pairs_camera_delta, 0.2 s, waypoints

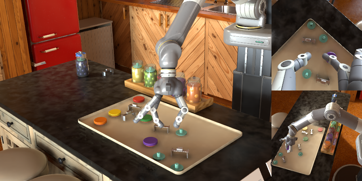R 127 122 1543, 1 100 2, -99 0 14, 36, tips 0 -30 176, 30 122 159, 0 29 178, -30 125 157. Base. Camera 816, -5 -92 -38

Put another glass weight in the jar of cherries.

position x=+4 y=+27 z=-46 rotation rx=-2.0 ry=+2.8 rz=+1.9 grip=+1 thumb thumb_x=+0 thumb_y=+0 thumb_z=+0 index index_x=+0 index_y=+3 index_z=-3 middle middle_x=+0 middle_y=+0 middle_z=+0 ring ring_x=+0 ring_y=+0 ring_z=+0 | base forward=+0 left=+0 turn_left=+0.0
